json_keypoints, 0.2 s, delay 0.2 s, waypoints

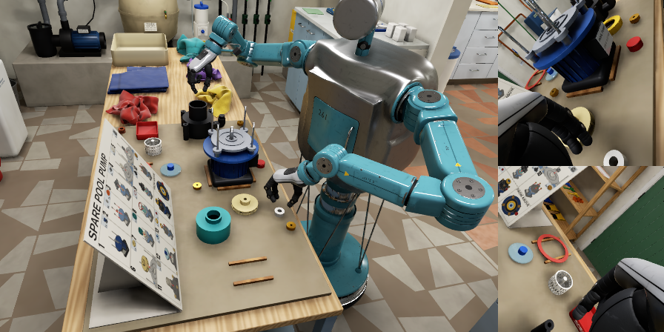R 427 -388 214, -1 0 -100, 100 0 -1, 10, tips 15 29 124, 16 65 125, 6 43 74. L 423 115 79, 0 -1 -100, -42 91 -1, 31, tips 16 -25 124, 23 -70 125, 6 -72 125. Base. Camera 954 649 735, -48 -65 -59, -83 55 7
{"right": {"points": [427.6, -388.3, 333.5, 411.9, -388.3, 213.6, 441.8, -388.5, 213.4], "thumb": [14.8, 29.1, 123.9], "index": [15.7, 64.7, 125.0], "middle": [6.2, 43.4, 73.9]}, "left": {"points": [422.5, 115.9, 198.9, 412.0, 138.0, 78.7, 433.6, 91.9, 79.1], "thumb": [15.7, -25.1, 123.8], "index": [23.4, -70.4, 125.2], "middle": [6.2, -71.5, 125.0]}, "base": [0.0, 0.0, 0.000]}

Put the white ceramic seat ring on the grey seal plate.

{"right": {"points": [427.9, -388.2, 333.4, 411.4, -388.5, 213.5, 442.1, -388.6, 213.2], "thumb": [14.7, 29.2, 124.0], "index": [15.6, 65.0, 125.5], "middle": [6.2, 43.5, 74.2]}, "left": {"points": [419.9, 109.0, 177.9, 407.7, 134.4, 57.7, 432.6, 81.9, 58.1], "thumb": [15.1, -19.7, 124.3], "index": [23.9, -73.0, 125.3], "middle": [6.2, -73.4, 125.8]}, "base": [0.4, 0.5, 0.000]}
